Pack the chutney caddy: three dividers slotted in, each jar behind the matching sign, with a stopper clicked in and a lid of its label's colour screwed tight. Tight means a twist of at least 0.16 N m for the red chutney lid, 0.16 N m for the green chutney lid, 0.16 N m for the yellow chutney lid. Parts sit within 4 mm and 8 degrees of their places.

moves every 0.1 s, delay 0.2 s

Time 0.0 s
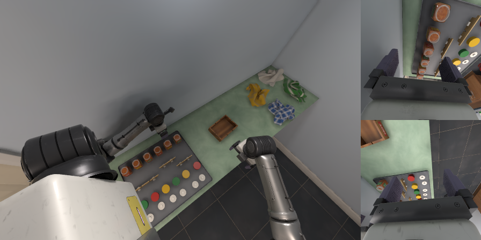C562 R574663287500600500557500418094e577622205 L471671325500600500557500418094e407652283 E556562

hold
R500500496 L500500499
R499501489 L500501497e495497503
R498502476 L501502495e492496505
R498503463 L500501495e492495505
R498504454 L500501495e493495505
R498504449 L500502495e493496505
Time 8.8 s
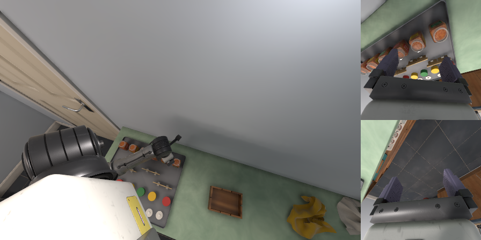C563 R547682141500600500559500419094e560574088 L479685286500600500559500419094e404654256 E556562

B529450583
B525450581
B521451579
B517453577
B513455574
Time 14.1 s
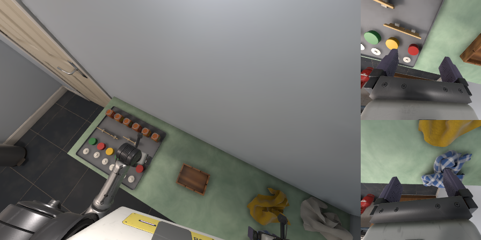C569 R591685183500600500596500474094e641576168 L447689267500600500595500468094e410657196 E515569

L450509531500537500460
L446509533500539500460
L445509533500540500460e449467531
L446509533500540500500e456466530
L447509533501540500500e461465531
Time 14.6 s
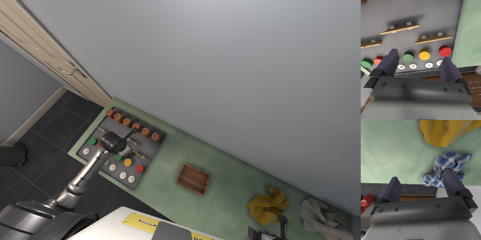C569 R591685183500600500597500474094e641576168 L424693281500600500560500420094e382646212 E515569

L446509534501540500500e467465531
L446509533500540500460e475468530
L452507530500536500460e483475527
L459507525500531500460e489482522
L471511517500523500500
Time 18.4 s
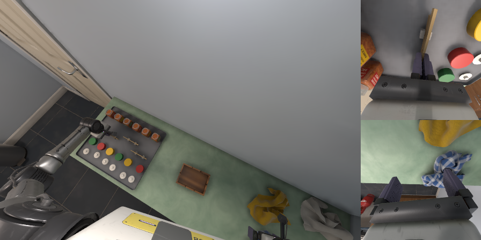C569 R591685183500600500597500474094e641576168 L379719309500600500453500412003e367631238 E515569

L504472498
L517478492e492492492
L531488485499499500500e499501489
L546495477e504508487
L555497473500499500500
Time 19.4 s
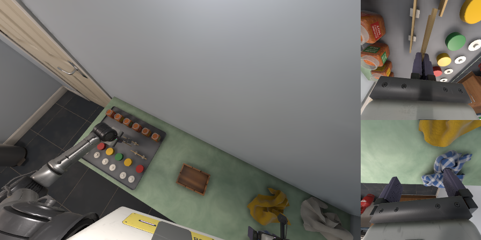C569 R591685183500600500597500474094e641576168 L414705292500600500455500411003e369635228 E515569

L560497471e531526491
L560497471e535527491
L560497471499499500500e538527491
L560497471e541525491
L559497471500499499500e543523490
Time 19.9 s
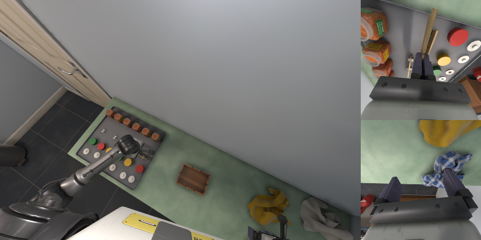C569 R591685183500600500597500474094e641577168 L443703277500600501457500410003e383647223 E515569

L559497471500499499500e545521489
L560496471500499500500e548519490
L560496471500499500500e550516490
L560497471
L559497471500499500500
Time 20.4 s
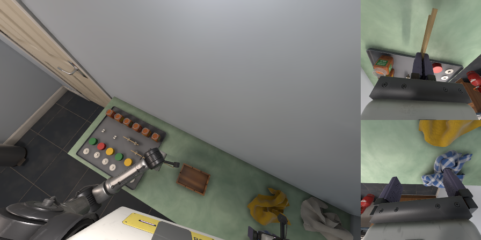C569 R591685183500600500597500474094e641576168 L476701261500600500459500409003e407659218 E515569

L559497471
L557497472499499499500
L552498475
L539502481500499500500
L526508487
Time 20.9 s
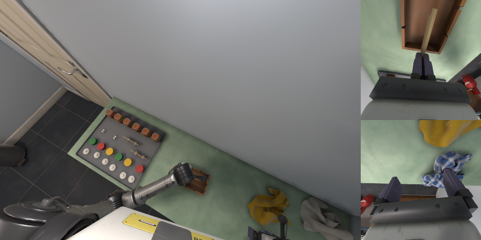C569 R591685183500600500597500474094e641576168 L508700245500600500460500408003e434664213 E515569

L512512493
L503513498
L500510500
L499505500
hold
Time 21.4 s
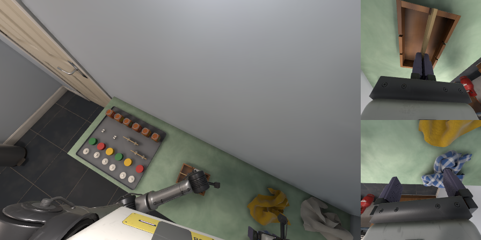C569 R591685183500600500597500474094e641576168 L520705239500600500461500408003e444664211 E515569

hold
hold
L500502500
L500503500
L499504499
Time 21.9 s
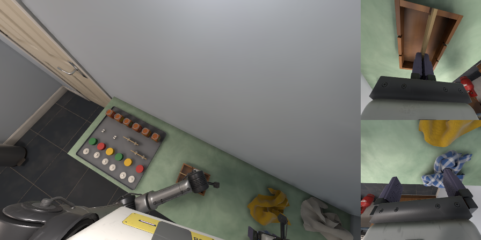C569 R591685183500600500597500474094e641576168 L520706239500600500461500408003e444664211 E515569

L499505499
L499506499
L500505500
L500505500
L500505500
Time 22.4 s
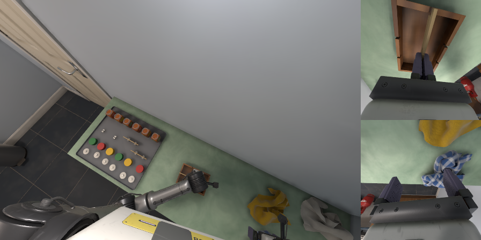C569 R591685183500600500597500474094e641576168 L520708239500600500461500408003e443664211 E515569

L500505500
L500505500
L500505500
L500505500
L500505500
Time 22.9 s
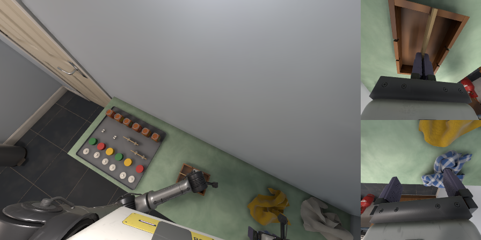C569 R591685183500600500597500474094e641576168 L520711239500600500461500408003e443664211 E515569

L500505500
L500506500
L500506500e501499497
L500505500
L500505500
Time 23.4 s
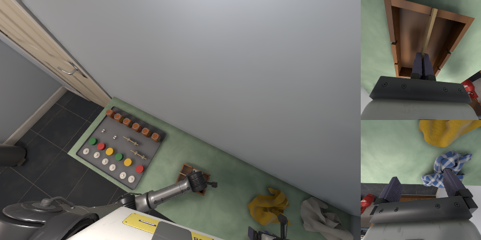C569 R591685183500600500597500474094e641576168 L520714239500600500461500408003e443664212 E515569

L500505500
L500505500
L500505500
L500505500
L500504500
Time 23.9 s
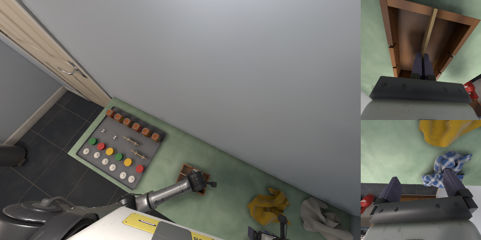C569 R591685183500600500597500474094e641576168 L520717239500600500461500408003e444664211 E515569

hold
hold
L500500500500500500512
hold
hold
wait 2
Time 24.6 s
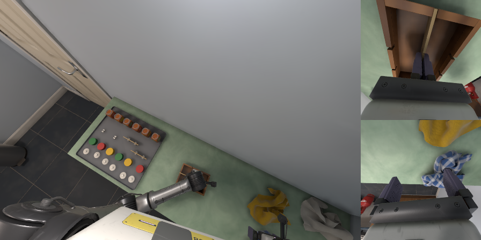C569 R591685183500600500597500474094e641576168 L520718239500600500461500408003e444664211 E515569

hold
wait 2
L500493500
L499486500
L495481502
L488480505500501500500
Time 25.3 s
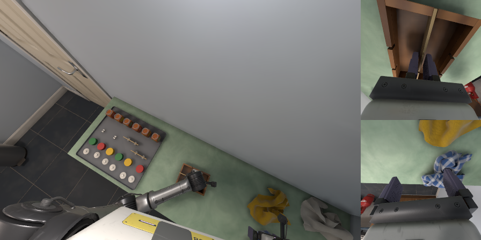C569 R591685183500600500597500474094e641576168 L520716239500600500461500408015e443664211 E515569

L473485511
L459492517500501500500
L448495521500501500500
L443495524500502500513
L442495525
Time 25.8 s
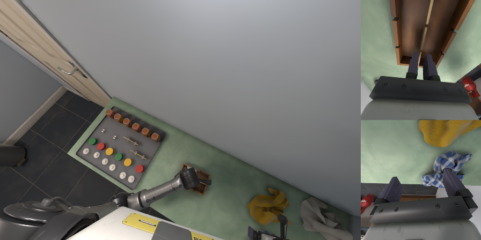C569 R591685183500600500597500474094e641576168 L509708243500600500460500408015e434664212 E515569

L441495525500501500500e451490507
L441495524500501501500e452487506
L442495524500502501500e451483509
L442495525500502500500e451479510
L441494525e452476510
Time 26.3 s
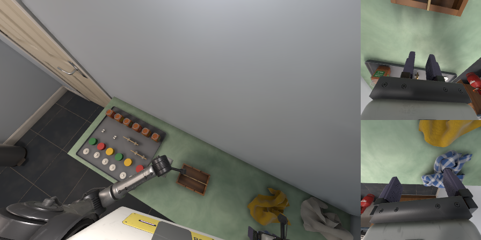C569 R591685183500600500597500474094e641576168 L478705257500600500458500409028e407659217 E515569

L441494525500501500500e453474509
L442495524500502500500e456471510
L447495523e461471509
L453497520500501500500e468473508
L466504514e480482505
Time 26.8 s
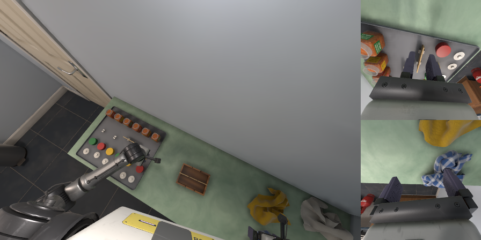C569 R591685183500600500597500474094e641576168 L446702270501600500455500411028e381646222 E515569

L479510508500501501500
L491513504
L498512501
L500508500
L500504500
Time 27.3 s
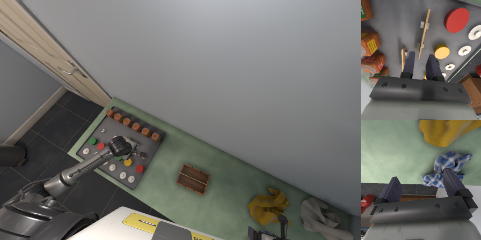C569 R591685183500600500597500474094e641576168 L430705277500600500453500412028e371638224 E515569

hold
hold
hold
L500507500
L499514500
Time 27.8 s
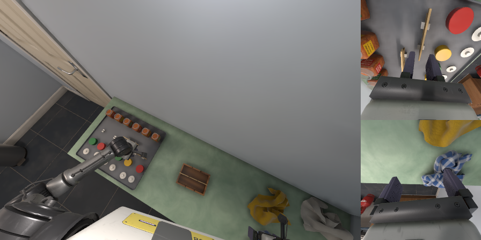C569 R591685183500600500597500474094e641576168 L430707277500600500453500412028e372638224 E515569

L499520500
L499521500
L500519500
L500515500
L500508500
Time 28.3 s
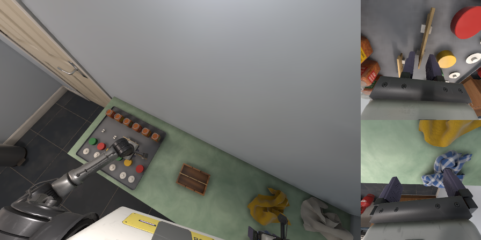C569 R591685183500600500597500474094e641576168 L429716277500600500453500412028e374641224 E515569

hold
hold
L500500500500500500472
hold
hold
hold
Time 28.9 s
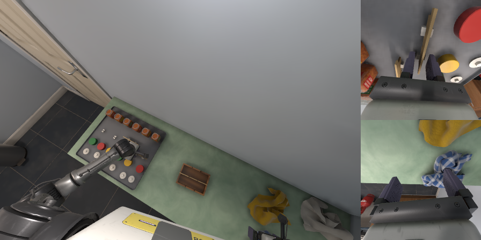C569 R591685183500600500597500474094e641576168 L429719277500600500453500412028e376642224 E515569

hold
hold
hold
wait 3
L500493500
L500486500
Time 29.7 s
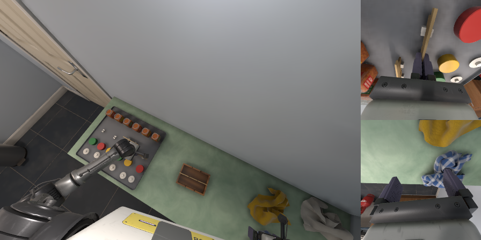C569 R591685183500600500597500474094e641576168 L429719277500600500453500412003e376642224 E515569

L502482499500501500500e496496497
L507483497500503500500e498498498
L519488493500508500500
L532492490500513500500
L546494485500519500500
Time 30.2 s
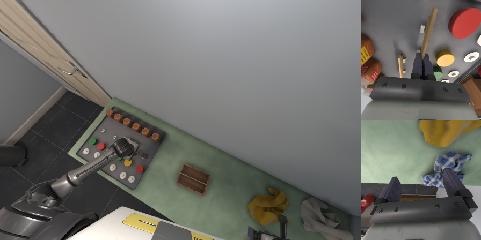C569 R591685183500600500597500474094e641576168 L431712276500600500452500413003e374641223 E515569

L555494481500523499500
L558493480500525499500e532522509
L559492480500525500500
L560493479500525500500
L560493479500526500500
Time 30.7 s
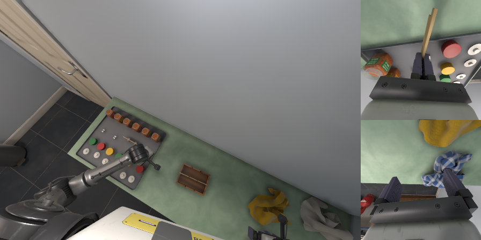C569 R591685183500600500597500474094e641576168 L455708268500600500424500436003e385649228 E515569

L560493479499526499500
L560492480499525499500e549516512
L560492480500525500500e552514511
L560492479500525500500e553511513
L560493479500526500500e554507514
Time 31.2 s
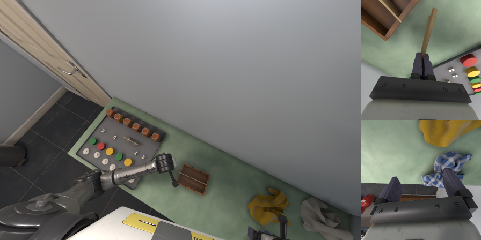C569 R591685183500600500597500474094e641576168 L488704257500600500402500478003e409659235 E515569

L558493480500525499500e554503512
L552493482500522499500e550500510
L544495484500519500500e544498508
L531502489499514500500e531498504
L520509493499508499500
